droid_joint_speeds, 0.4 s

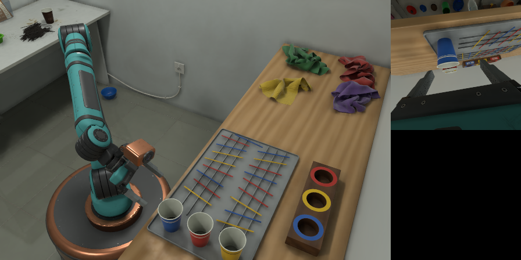R joints 19 -37 140 52 53 -76, 417 23 131, 67 43 -61, -54 84 0, 110. Camera 1030 -277 977, -59 46 -67, 61 79 0

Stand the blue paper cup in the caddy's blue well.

[0.07, 0.10, 0.01, 0.11, -0.01, -0.17, 0.00]
